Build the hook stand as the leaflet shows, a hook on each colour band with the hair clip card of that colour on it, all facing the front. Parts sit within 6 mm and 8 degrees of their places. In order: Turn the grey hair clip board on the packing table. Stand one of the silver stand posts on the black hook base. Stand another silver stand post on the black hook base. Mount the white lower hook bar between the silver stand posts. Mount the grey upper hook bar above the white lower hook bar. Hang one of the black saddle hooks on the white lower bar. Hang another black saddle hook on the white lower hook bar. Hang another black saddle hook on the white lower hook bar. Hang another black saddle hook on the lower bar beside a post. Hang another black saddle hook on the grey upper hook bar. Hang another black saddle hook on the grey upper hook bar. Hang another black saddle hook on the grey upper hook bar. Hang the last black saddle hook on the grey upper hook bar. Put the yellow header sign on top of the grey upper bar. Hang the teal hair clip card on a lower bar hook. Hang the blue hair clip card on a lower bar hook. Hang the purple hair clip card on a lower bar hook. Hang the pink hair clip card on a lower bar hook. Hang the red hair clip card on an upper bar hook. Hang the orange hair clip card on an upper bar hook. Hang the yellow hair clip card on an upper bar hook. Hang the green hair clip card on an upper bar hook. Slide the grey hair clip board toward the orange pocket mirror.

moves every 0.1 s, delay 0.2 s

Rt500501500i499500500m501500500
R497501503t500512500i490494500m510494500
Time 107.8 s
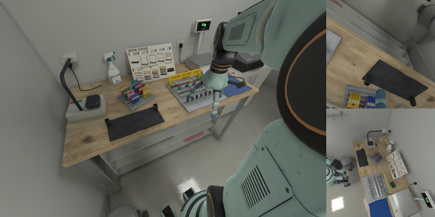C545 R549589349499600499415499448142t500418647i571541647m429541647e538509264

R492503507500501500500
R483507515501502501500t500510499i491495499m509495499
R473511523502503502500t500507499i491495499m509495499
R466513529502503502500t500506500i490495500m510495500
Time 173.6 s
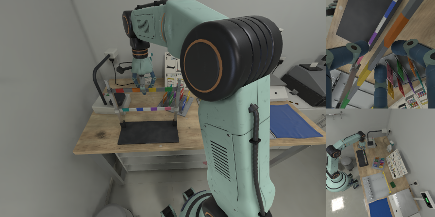C545 R479585366500600495495505600033t500475647i521512647m479512647e524519294

R500497500
R500493500
R502488499
R505484497500499501500
R515482492499497505500
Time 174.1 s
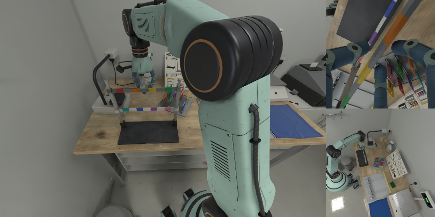C545 R479584366500600495495505600033t500475647i521512647m479512647e524519294

R527484486499494509500
R539486480499492513500
R546488477498491515500
R548490477498491515500
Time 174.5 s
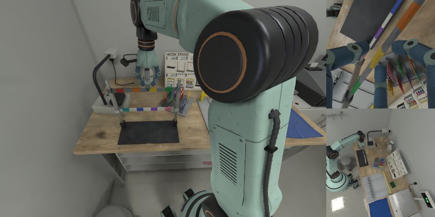C545 R485577363493600494490505599033t500475647i521512647m479512647e529515288

R548492478499491514500
R547497481501492511500
R546504485502494508500
R546511489504497506500
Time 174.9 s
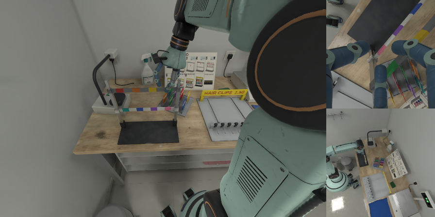C545 R508571352468594490474501597033t500475647i521512647m479512647e539510270

R544517494507499503500
R544525498509501500500
R544530501511503498500
R543532503512504496500
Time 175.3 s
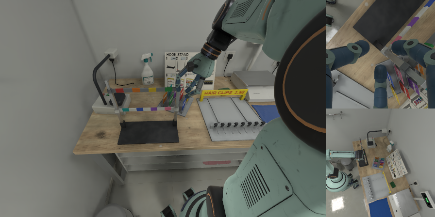C545 R528577348460592497471490595033t500475647i521512647m479512647e538509263

R543533503512505496500
R543533504512505496500
R543533504512505496500
R544534504512505496500
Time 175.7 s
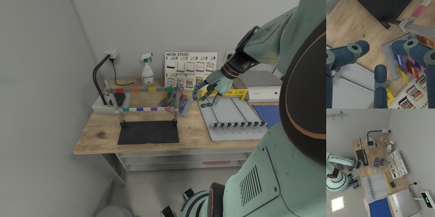C545 R544589349463592514476475594033t500475647i521512647m479512647e536509262

R543534504512505496500
R542534504512505496500
R543534504512505496500
R544534504512505496500
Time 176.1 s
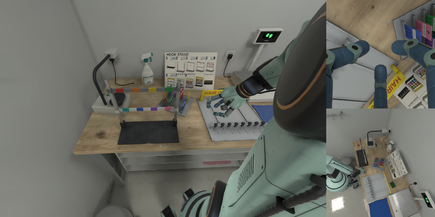C545 R564604351468588534481459589033t500475647i521512647m479512647e538509267

R543534504512505496500
R544535504512505496500
R543535504512505497500
R543535504513505497500
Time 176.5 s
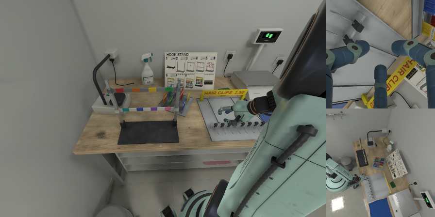C545 R583618353475582552485444582033t500475647i521512647m479512647e547511277

R542534504512505497500
R538531503511505497500
R531526503509504498500
R522519503507503498500
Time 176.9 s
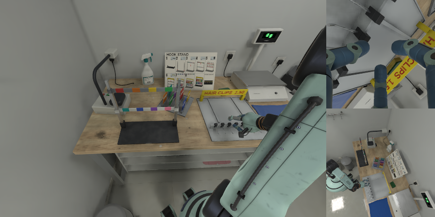C545 R602633355482572568488430571033t500475647i521512647m479512647e567517290

R513512502504502499500
R506506501
R502502500501501499500
hold
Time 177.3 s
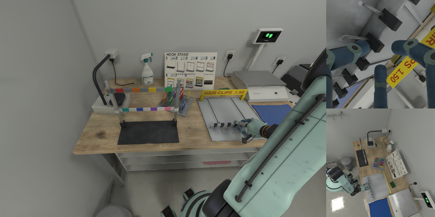C545 R612641356487564575490424564033t500475647i521512647m479512647e580524295

R499500500500500500500
hold
hold
Rt500510500i499499500m502499500
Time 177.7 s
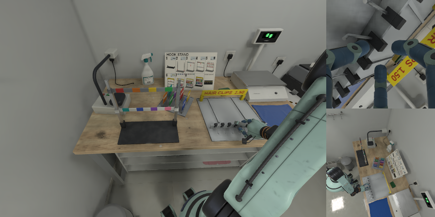C545 R613641356488564576489423563033t500475647i521512647m479512647e581524295

Rt500519495
Rt500526487m501499500
Rt500527481
Rt500524478
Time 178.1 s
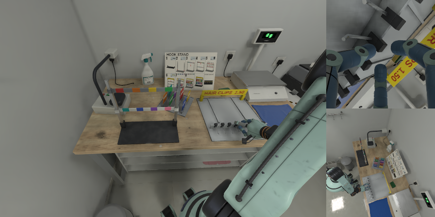C545 R613642356488564576489423563023t500489644i520512647m480511647e581524295

Rt500519481
Rt500515483
Rt500512482
Rt500507486
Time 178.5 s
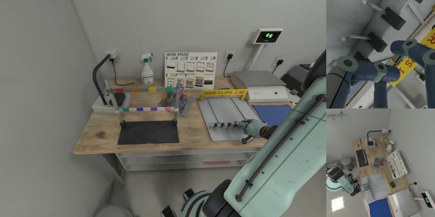C545 R613642356488564576489423563029t500521617i520511647m480511647e581524295

Rt500503492
Rt500500495
hold
Rt500499499
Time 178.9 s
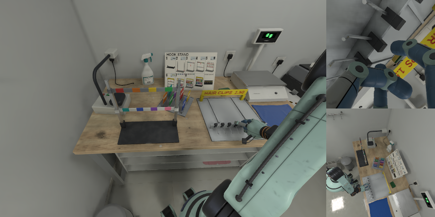C545 R613642356488564576489423563034t500528602i520511647m480511647e581524295

R500502502t500500498
R500505504t500500499
R499508506
R499510507t500500501
R500509507t500500502
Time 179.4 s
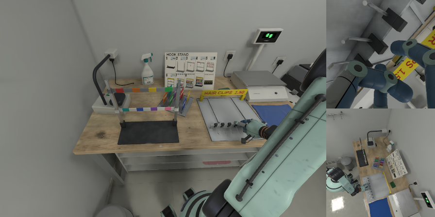C545 R613643358488564576489423563033t500528600i520511647m480511647e582525296

R500505505t500501502
R500502502
R500501500
hold
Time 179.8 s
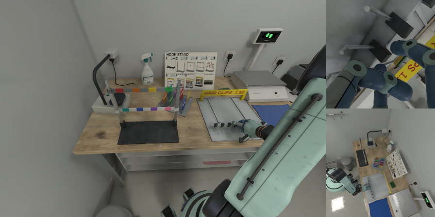C545 R612646360488564576489423563034t500528602i520511647m480511647e584527299

hold
Ri497498501m503498501
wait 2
Ri497499500m503499500
Ri496498500m503498500
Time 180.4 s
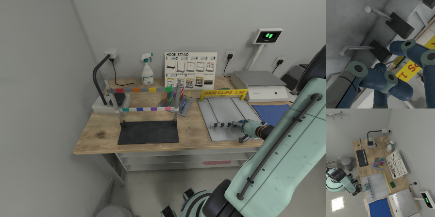C545 R612646360488564576489423563031t500529602i519510648m482510647e584528299

Ri496498500m504498500
Ri496498500m504498500
Ri495497499m504498500
Ri494497498m505498499
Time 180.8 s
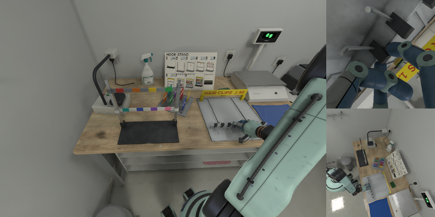C545 R612646360488564576489423563027t500529602i515509648m485508648e584528299

Ri493496497m507497498
Rm508497497
Ri493497497m508498497
Rm508498497
R500500500
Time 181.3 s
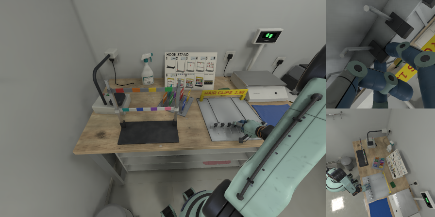C545 R612646360488564576489423563025t500529602i514508648m486507649e584527299

R500497500
R500492500
R499484500
R498479500499500499500
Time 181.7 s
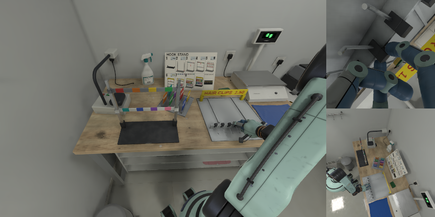C545 R612645360488564576489423563024t500529602i515507648m487507648e583527299

R491477498496500499500
R481478496493499499500
R467481493488498499500
R456483491484497499500
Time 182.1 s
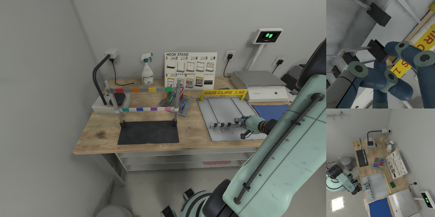C545 R610636359488567573489426566024t500529602i515506648m487507648e576522295

R451483490482497499500
R450484489481497499500
R452485489481497498500
R451485489481497498500
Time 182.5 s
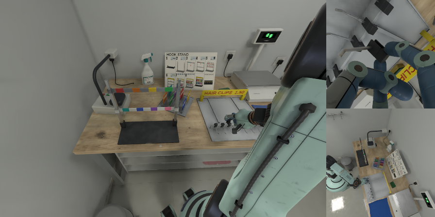C545 R591629355487583555484444581024t500529602i515506648m487507648e555513285

R450485489481497499500
R451485489481497499500
R451485489480498499500
R451485489481498499500
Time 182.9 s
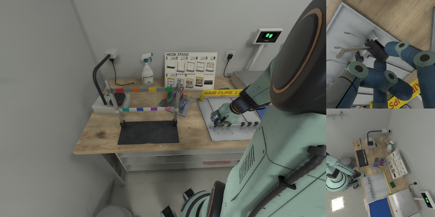C545 R566622348489596526479472594024t500529602i515506648m487507648e540509270

R451486490482497499500
R451487491485498499500
R449489495490499500500
R448490498495499501500
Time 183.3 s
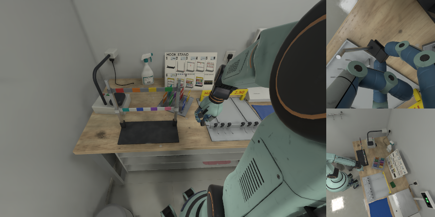C545 R547616344491600503476495597024t500529602i515506648m487507648e539509268

R448492501500500502500
R448493505506501502500
R448495508511501503500
R447496510515502503500
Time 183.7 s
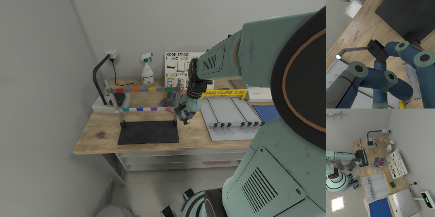C545 R525612343492600500476498597024t500529602i515506648m487507648e539509267

R447496511517502503500
R447496512517502503500
R447496512517503503500
R447497512517503503500
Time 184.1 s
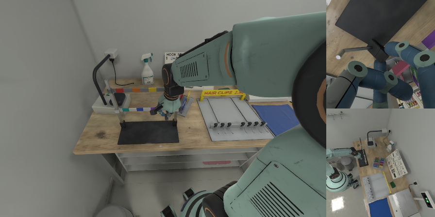C545 R502610349490597523478476595024t500529602i515506648m487507648e541509264

R447497512518502503500
R447497511518502503500
R446498511517502503500
R446498512517502503500
